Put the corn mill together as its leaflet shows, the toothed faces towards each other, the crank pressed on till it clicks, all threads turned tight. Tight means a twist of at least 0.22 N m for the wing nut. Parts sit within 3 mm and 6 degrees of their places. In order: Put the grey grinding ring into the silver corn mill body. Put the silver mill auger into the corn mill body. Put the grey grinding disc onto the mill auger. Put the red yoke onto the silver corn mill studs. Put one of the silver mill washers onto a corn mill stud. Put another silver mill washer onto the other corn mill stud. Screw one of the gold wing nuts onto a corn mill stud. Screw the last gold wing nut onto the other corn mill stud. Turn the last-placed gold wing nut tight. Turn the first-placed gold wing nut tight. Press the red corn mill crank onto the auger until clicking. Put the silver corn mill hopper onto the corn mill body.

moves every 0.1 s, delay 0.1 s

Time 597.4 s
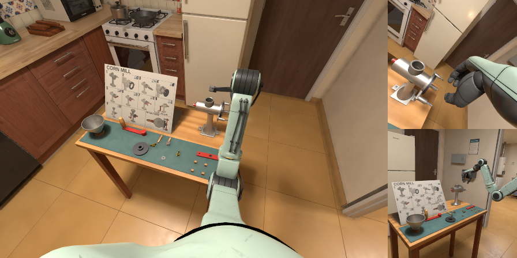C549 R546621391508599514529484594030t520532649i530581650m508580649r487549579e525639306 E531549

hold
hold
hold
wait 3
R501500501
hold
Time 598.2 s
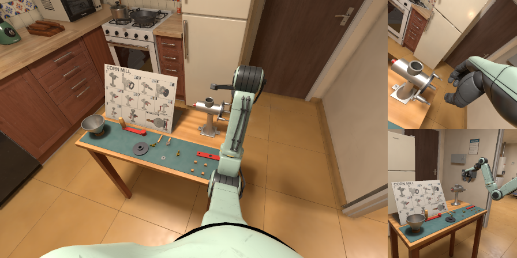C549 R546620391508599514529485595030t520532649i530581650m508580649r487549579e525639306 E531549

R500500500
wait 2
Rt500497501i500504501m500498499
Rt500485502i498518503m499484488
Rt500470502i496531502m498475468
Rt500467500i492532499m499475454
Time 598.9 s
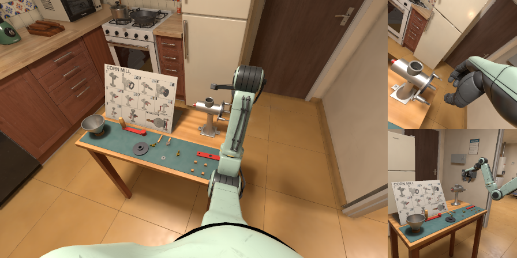C549 R546620391508599514529485595039t520523650i529593653m508570642r487549579e525639306 E531549

Rt500470497i493526496m500491458
Ri493514496m501498478
Rm501499491
Ri498502499m501499495
hold
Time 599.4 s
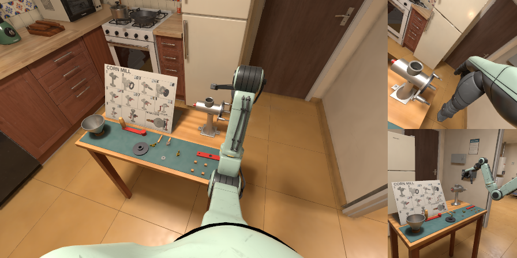C549 R546620391508599514529485595082t519488648i520625648m507552593r487549579e525639306 E531549

hold
hold
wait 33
R494502497t500507501i500492501
R486504493501499500500t500511501i500489501
R475506487501497500500t500513501i500488501
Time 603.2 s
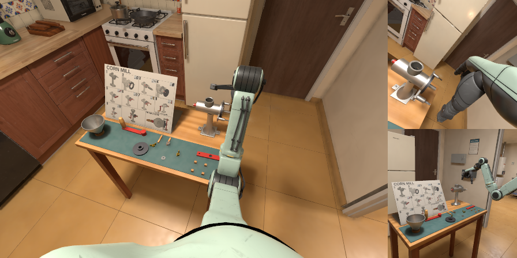C549 R544620390508599514529484595076t520491648i519620649m508552590r487549579e523640305 E531549

R466509483501497500500t500511500i500490500
R459512482501497500500t500511500i500490500
R455514483500496500500t500510499i500489497
R453515485500495500500t500510495i500489492
R453516487499496501500t501511487i501490487
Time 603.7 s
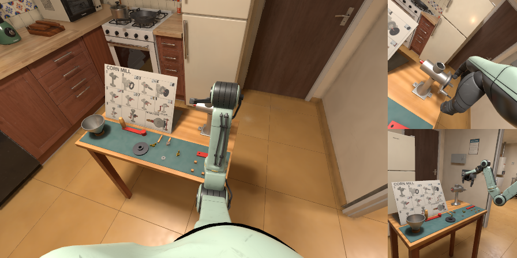C549 R523626381507598517522482596048t520510648i520601648m508552590r487549579e511649295 E531549

R453517489498496501500t502511482i502491484
R453518491498495501500t502508485i502495491
R453518493498496501500i501496494
R452519495498496501500t500503498i500501501
R452519497497495501500t500507499i500496500m500500498r500500499
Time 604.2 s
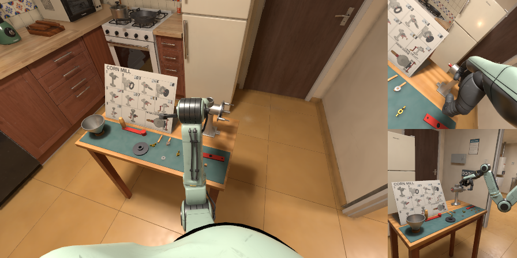C549 R496636375505599515515485598028t522524629i522589631m508552590r487549579e499654287 E531549

R452519498497495501500t500499500i501498499m500500499r500500501
R453519499497496501500t500499501i500501500
R453520499497496501500t500498500i500500499m500500501
R453520500497496501500
R453521501496496501500
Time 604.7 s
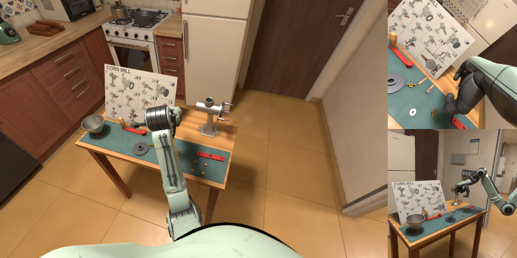C549 R469648374503600509507491599026t522525629i522588631m508552589r487549580e490655283 E531549

R453521502496496502500
R453521501497496502500
R454520501497496502500
R457519501497496502500
R465518501498496501500
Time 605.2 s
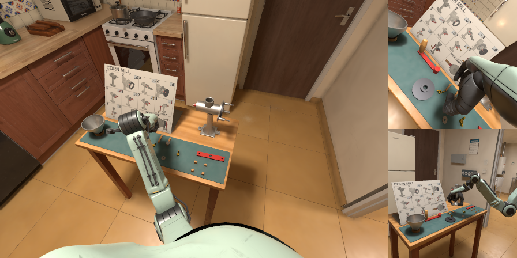C549 R443659375501600501500499600025t522525628i522587630m508552590r487549580e481652283 E531549

R475518501499497501500
R487515501
R497512500
R501507499
hold
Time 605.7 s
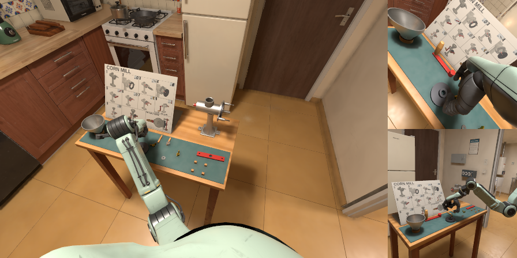C549 R433668375500600500496500600025t522525628i522587630m508552590r487549580e479653282 E531549

hold
hold
hold
R500506501
R500514501
R501522500
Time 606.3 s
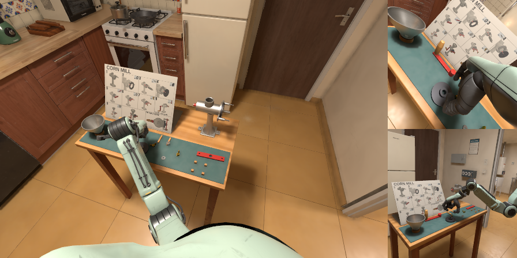C549 R433670375500600500496500600025t522525628i522587630m508552590r487549580e480654281 E531549

R501525500
R500522500
R500516500
R500511500
R500508500
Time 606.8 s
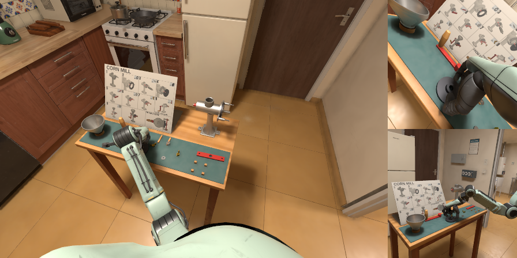C549 R433681375500600500496500600025t522525628i522587630m508552590r487549580e482656277 E531549

hold
hold
Rt500502500i500499500
R500501500t500505500i500495500
hold
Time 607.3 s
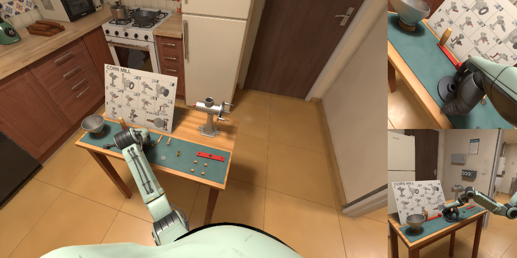C549 R433682375500600500496500600023t522527629i522586630m508552590r487549580e482656277 E531549

Rt500504500i500496500
Ri500496501
Rt500498500i500496501
R500501500t500497500i500496501
R500502500t500497500i500495500
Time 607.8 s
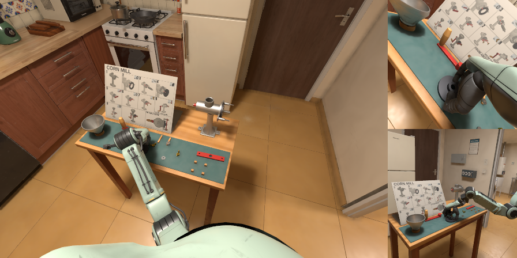C549 R433682375500600500496500600018t522529629i523579630m508552590r487549580e482656277 E531549

Ri500495500
Ri500495500
R500501499t500504499i500497499m500500499r500500499
Rt501513496i502490495m500500497r500500497
Rt502520493i503484491m500500496r500500496
Rt502520493i504482490m500500496
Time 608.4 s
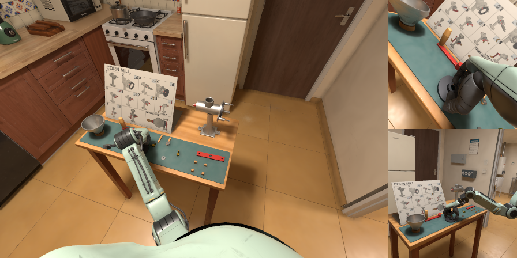C549 R433683375500600500496500600013t522531628i524575629m508552588r487549578e482656277 E531549

Rt502520492i504479490m500500496r500500497
R500501500t502520492m500500496r500500497
R500502500i501478488m500500496r500500497
Rm500500496r500500497
Rt502519491m500500496r500501497
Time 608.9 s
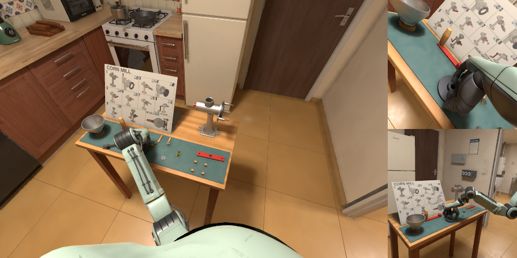C549 R434682375500600500497500600012t523533629i527576631m508553581r487549573e482656277 E531549

hold
Ri499478487m500501497r500501497
R500500500500500500500
R500497501
R500493501r500501498
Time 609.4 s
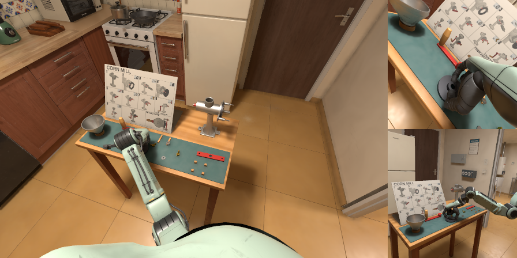C549 R434682375500600500497500600012t522534629i526576631m508554576r487550569e482656277 E531549

R500482500
R503472499499500501500
R515472498498503505500
R530476498497506509500
R541484496495508512500t504519490r500501500
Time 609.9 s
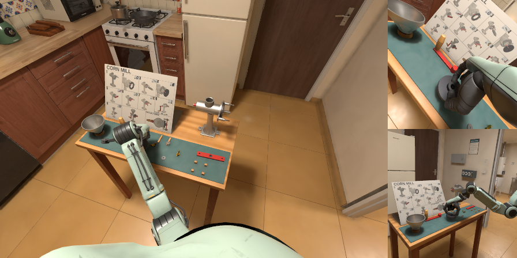C549 R438672374495600498500502600012t522534629i526575631m508554576r487551567e485655279 E531549

R546491495494509514500
R548496495494510514500
R548497496495510514500
R549498497495509514500
R550499497494509514500
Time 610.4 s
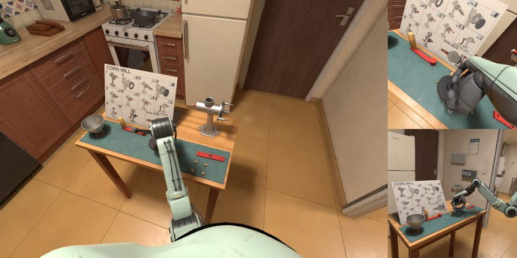C549 R462668372468594492516513598012t522534629i526576631m508554576r487552567e499659276 E531549

R549499498494510514500
R549501498494510514500
R549502499495509514500
R549501500495509514500
R548500500495509514500
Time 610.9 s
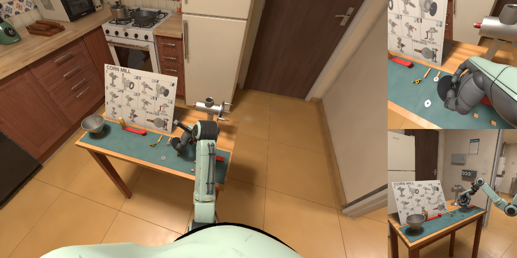C549 R489668371441580491527530592012t522534629i526576631m508554576r487552567e512660273 E531549

R547501501495509514500
R546501503494509513500
R546500504494509513500
R544499504494509514500
R543498505495509514500
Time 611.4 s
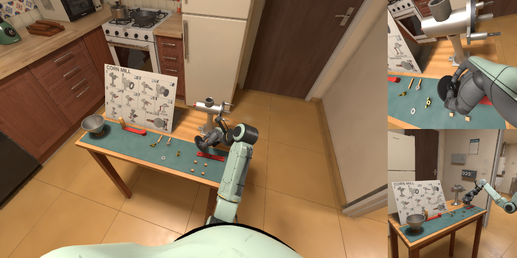C549 R514668372420560496531548582012t522534629i526576631m508554576r487552567e524658276 E531549

R541496507495509513500
R539494508494509513500
R536493509494509513500
R534491511494510513500
R531488513494510513500
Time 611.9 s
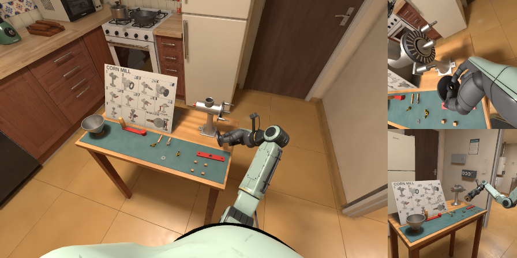C549 R535664377407536505529565570012t522534629i526576631m508554576r487552567e537652282 E531549

R528486514494509513500t505519490
R524483516493509513500
R521479518493510513500
R516476520494510513500
R512474520494510512500
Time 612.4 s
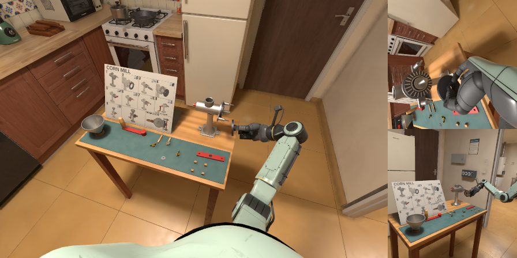C549 R549654387403512520521580556012t524533629i526576631m508554576r487552567e547643289 E531549

R507476518495508509500
R502481515496506507500
R495490511
R491496506500501501500
R493499502500501501500
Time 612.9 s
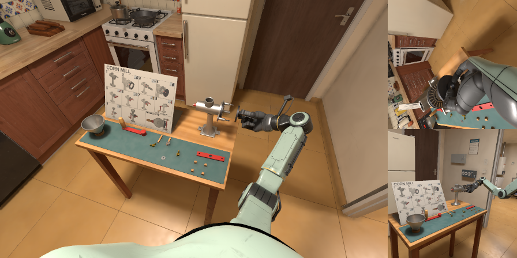C549 R550644396405500530515586548012t525533629i526576631m508554576r487552567e549639294 E531549

hold
hold
hold
hold
hold
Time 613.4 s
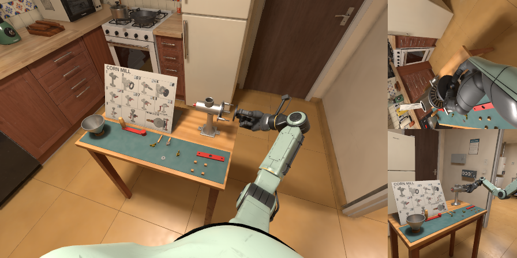C549 R549644396405500531515586548012t525533629i526576631m508554576r487552567e548640293 E531549

R493499500500499499500
R488500501499498499500
R488500501
R490499502
R492499502
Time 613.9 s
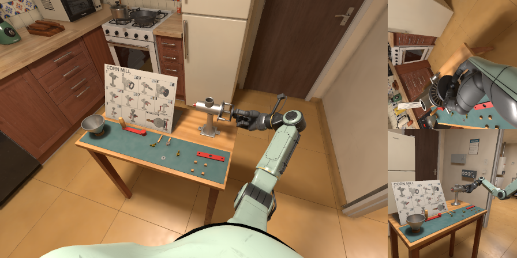C549 R544644397404501529515587547012t525533629i526576631m508554576r487552567e546641294 E531549

R492499502
R489500503
R487500504
R487500504
R488499504
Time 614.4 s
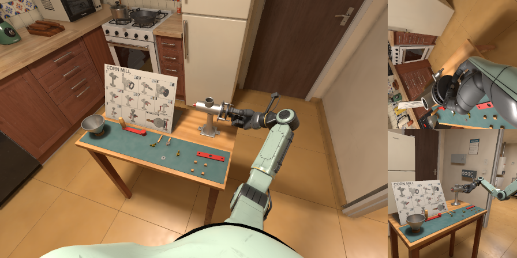C549 R538644399404501529515587548012t525533629i526576631m508554576r487552567e543642294 E531549

R491500503
R494500502
hold
hold
R500500500
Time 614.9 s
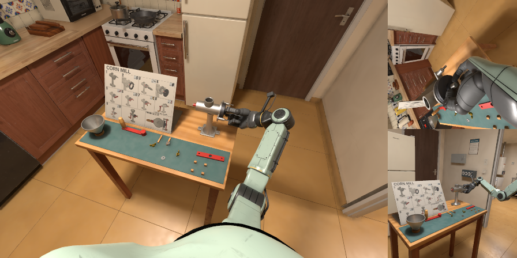C549 R536644400404501529515587548012t525533629i526576631m508554576r487552567e541643294 E531549

hold
hold
Rt501519491i502478488
Rt501512495i501486493
Rt500502499i499497499
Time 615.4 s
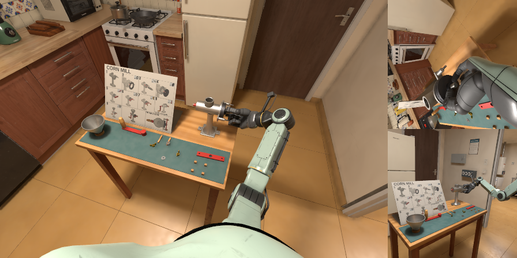C549 R536644400404501529515587548012t524533629i527576631m508554576r487552567e542642294 E531549

Rt501499500i499500500
Ri500501500
Rt500499500
Rt500499500i500501500
Rt501495500i500504500
Rt499492499i498509499m500499505r500498505
Rt498493500i498510499m500500507r500499506
